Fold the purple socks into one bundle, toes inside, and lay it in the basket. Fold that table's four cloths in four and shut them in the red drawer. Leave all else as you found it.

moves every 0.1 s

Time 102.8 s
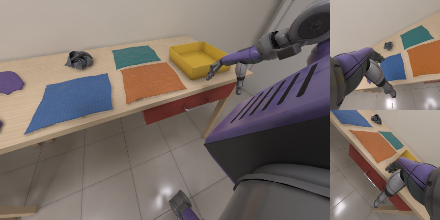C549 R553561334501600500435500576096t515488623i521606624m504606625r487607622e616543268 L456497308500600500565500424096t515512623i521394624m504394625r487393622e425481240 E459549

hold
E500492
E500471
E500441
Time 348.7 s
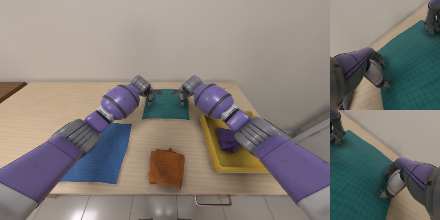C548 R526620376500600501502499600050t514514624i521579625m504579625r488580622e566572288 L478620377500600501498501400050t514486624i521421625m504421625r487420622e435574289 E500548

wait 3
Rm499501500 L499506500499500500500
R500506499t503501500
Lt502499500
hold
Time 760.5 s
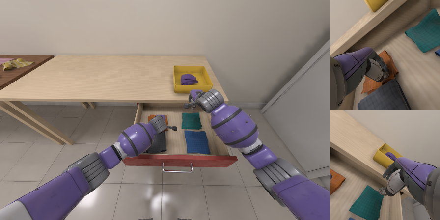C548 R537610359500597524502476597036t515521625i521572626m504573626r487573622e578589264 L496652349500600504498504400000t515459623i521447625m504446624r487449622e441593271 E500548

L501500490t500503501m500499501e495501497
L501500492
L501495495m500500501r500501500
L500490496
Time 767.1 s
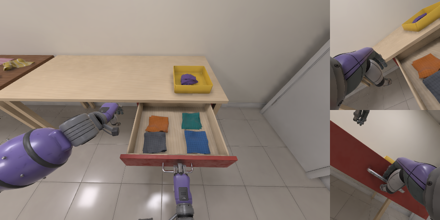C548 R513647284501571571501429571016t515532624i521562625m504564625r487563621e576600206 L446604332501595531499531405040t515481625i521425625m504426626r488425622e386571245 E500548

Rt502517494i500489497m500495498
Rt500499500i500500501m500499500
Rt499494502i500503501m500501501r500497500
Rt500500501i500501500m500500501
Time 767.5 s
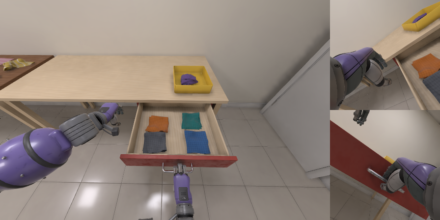C548 R513647284501571571501429571010t515536623i521560625m504562625r487562621e576600206 L446604332501595531499531405040t515481625i521425625m504426626r488425622e386571245 E500548

Rt501514495i500491496m500496498
Rt500499501i500499500m500497500
Rt500499501i500501501m500499500r500497500
Rt501506498i500498500m500499500r500496500
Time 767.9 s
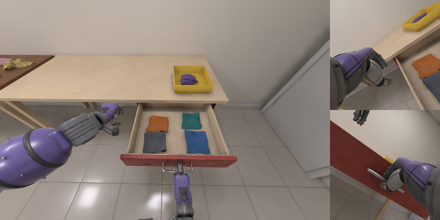C548 R513647284501571571501429571004t516539623i521557625m504559625r487558622e576600206 L446604332501595531499531405040t515481625i521425625m504426626r488425622e386571245 E500548

Rt502519493i499490497m500495498r500497500
Rt503523489i499486494m501493497r500497500
Ri499489495
Rt502516492i500491496m500497499r500498500
Rt502513495i500493498m500500501
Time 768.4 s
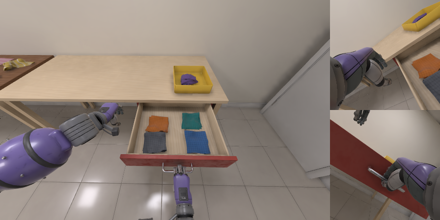C548 R513648284501571570501429571000t516545622i521553624m504553623r487554622e576600206 L446604332501595531499531405040t515481625i521425625m504426626r488425622e386571245 E500548

Rt503520490i499489495m500498499
Rt503522489i499488495m500497499
Rt504524488i499486494m500496499r500498500
hold
Rm500497499
Rt504524488
Ri499486493r501495498
Rm500497498
Rt504525487
R500498502
R500498504
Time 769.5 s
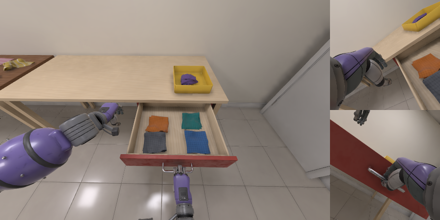C548 R513648284501571571501429571000t515545622i521552624m504551622r488551621e576600206 L446604332501595531499531405040t515481625i521425625m504426626r488425622e386571245 E500548

R500498507
R500497511t504525487
R500497515
R500496518m501497499r500499500
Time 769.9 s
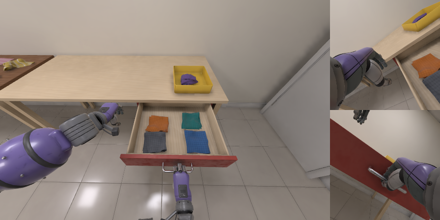C548 R513648287501571570501430571000t514545622i521552624m504551622r488548620e575600207 L446604332501595531499531405040t515481625i521425625m504426626r488425622e386571246 E500548

R500500500500500500500
hold
hold
hold
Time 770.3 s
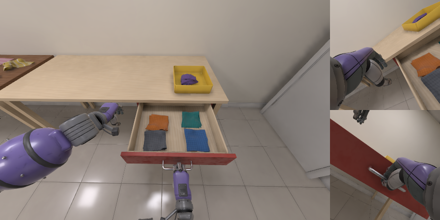C548 R513648287501571571501429571000t514547622i521553624m505551623r488549621e575601207 L446604332501595531499531405040t515481625i521425625m504426626r488425622e386571245 E500548

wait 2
R500499500
R500499502
R500499506
R500499509
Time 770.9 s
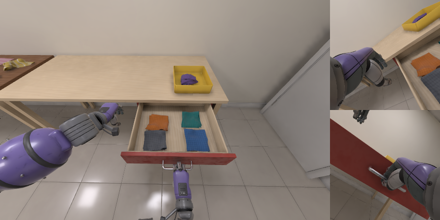C548 R513648288501571570501430571000t514546622i521553624m505551623r488548620e575601208 L446604332501595531499531405040t515481625i521425625m504426626r488425622e386571245 E500548

R500499513
R500498517
R500500499500500500500
Rr500501500
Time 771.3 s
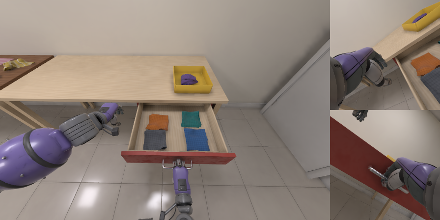C548 R513649291501571570500430571000t515545622i521552624m505550622r488547620e574601209 L446604332501595531499531405040t515481625i521425625m504426626r488425622e386571246 E500548

Ri498486494
Rr500500501
Rt504522487i500485493r500499500
Rm499497498
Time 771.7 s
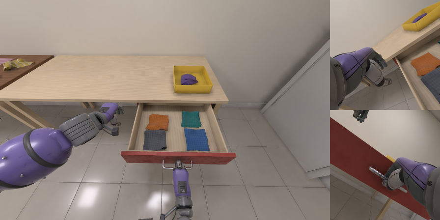C548 R513649289501571570501430571000t514547621i519554625m505552623r488548621e574601208 L446604332501595531499531405040t515481625i521425625m504426626r488425622e386571245 E500548

R500499502t503516491i501488495m499499499r500501500
R500498504t501500498i498498499m499503501r500507501
R500497507t500487503i499506502m499507503r499511501
R500498509t500486503i501508502
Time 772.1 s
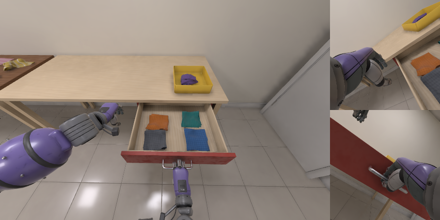C548 R513649291501571570500430571000t514543621i522554624m503554624r488553621e574601209 L446604332501595531499531405040t515481625i521425625m504426626r488425622e386571245 E500548

R500499512t500488503i501507502m500505502r500505501
R501500518t500495501i499503500m500508503
R501501524t500500501i499502500m500510504r500502501
R500501527m500511504
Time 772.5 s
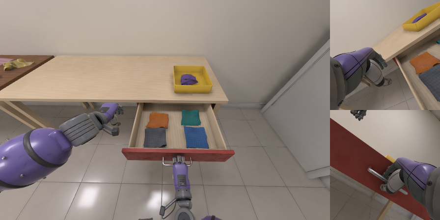C548 R513648295501571570501430571007t514532624i522558625m504551622r488557621e573602212 L446604332501595531499531405040t515481625i521425625m504426626r488425622e386571246 E500548

R500500529i499501501m501512505r500503500
R500500532t501501500m501513505
R499500534m501515506
R499500534t501501500m501515505r499503501
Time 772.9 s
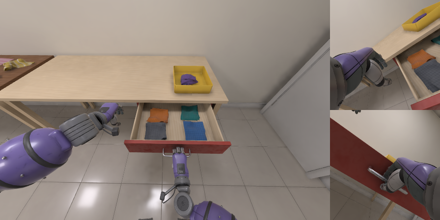C548 R513648307501571570501430571007t515534624i521558626m505553623r488559621e571604218 L446604332500595531499531405040t515481625i521425625m504426626r488425622e386571246 E500548

R499500534i500500499m500516505
R499499534t500501500m500516505e495502524
R499499535m500517505
R499499535m500517505
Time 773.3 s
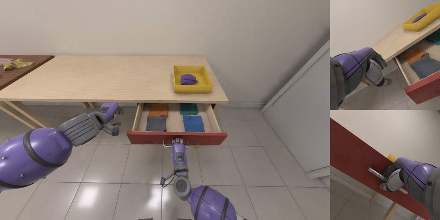C548 R513649320501571570501430571006t515535624i521558625m505554624r487560622e569605226 L446604332500595531499531405040t515481625i521425625m504426626r488425622e386571246 E500548

R499499534m500518505r500500501
R499499534r500499500
R499498534m499518505
R499498535m499518505
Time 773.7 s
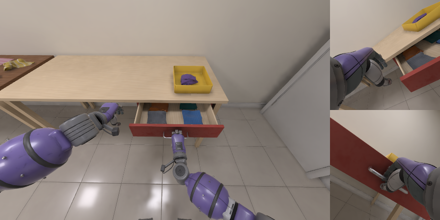C548 R514649332501571570501430571007t515535624i521558625m504556625r487560622e565605234 L446604332500595531499531405040t515481625i521425625m504426626r488425622e386571246 E500548

R499498534m499518505
R499498534m500519505r500499500
R499498535
R499498534
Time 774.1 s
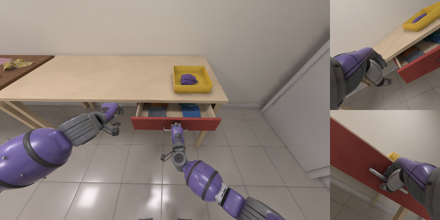C548 R514649345501571570501430571008t515535624i521558625m504558625r487559622e561604243 L446604332500595531499531405040t515481625i521425625m504426626r488425622e386571246 E500548

R499498535
R499498533
R499498532
R499498528
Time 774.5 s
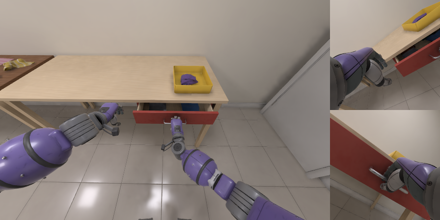C548 R514649355501571570501430571008t515535624i521558625m504559626r487559622e557602252 L446604332500595531499531405040t515481625i521425625m504426626r488425622e386571246 E500548

R499498525
R499498523
R499498520
R499498518m500516504
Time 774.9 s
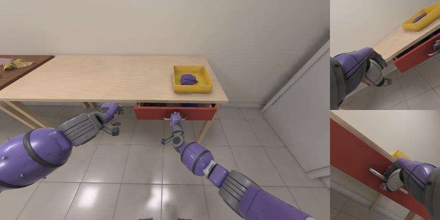C548 R514649365501571570501430571009t515535624i521558625m504559626r487559622e553600259 L446604332500595531499531405040t515481625i521425625m504426626r488425622e386571246 E500548

R499498516
R499498514m500515504
R499498512
R499498510
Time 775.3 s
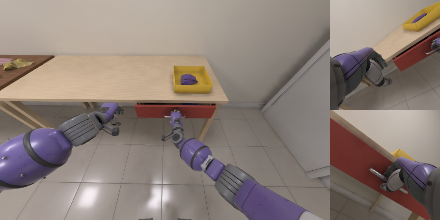C548 R514649369501571570501430571009t515535624i521558625m504559626r487559622e551598263 L446604332501595531499531405040t515481625i521425625m504426626r488425622e386571246 E500548

R498498508
Rm499514503
hold
R499498504
hold
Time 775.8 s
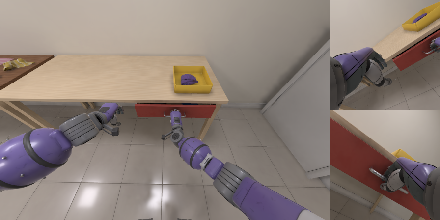C548 R514649370501571570501430571009t515535624i521558625m504559625r487559622e550597264 L446604332501595531499531405040t515481625i521425625m504426626r488425622e386571246 E500548

R499498506
R499498508m500513504
R500498510m500514504
R500498511
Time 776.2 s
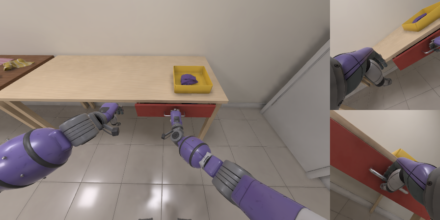C548 R514649372501571570501430571008t515535624i521558625m504558625r487559622e549597265 L446604332501595531499531405040t515481625i521425625m504426626r488425622e386571246 E500548

R499498511m500514504
R499498510
R499498510
R499498510m500514504
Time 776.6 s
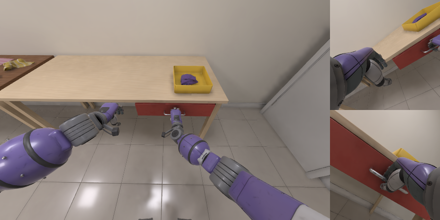C548 R514649374501571570501430571008t515535624i521558625m504558625r487559622e548595267 L446604332501595531499531405040t515481625i521425625m504426626r488425622e386571246 E500548

R499498510
R499498510
R499498511
R499498510
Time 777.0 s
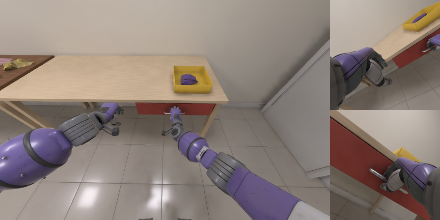C548 R514649377501571570501430571008t515535624i521558625m504558625r487559622e546593270 L446604332501595531499531405040t515481625i521425625m504426626r488425622e386571246 E500548

R499498510
R499498509
R499498508
R498498508m501514503
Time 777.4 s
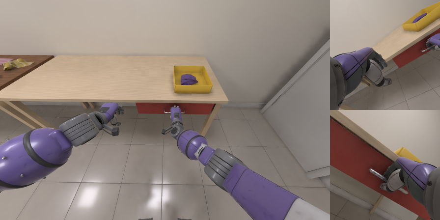C548 R515649378501571570501430571008t515535624i521558625m504558625r487559622e544591272 L446604332501595531499531405040t515481625i521425625m504426626r488425622e386571246 E500548

R498498508
R498498508
R498498508
R498499509m500517506
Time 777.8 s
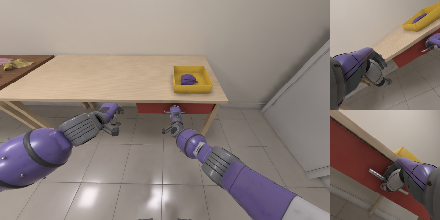C548 R515649380501571571501429571006t515535624i521558625m504554623r487559622e542590274 L446604332501595531499531405040t515481625i521425625m504426626r488425622e386571246 E500548

R498499510m500518506
R498500510m500520507
R498501510m500522508
R499501501499499500500i501501501m500524508r501502500
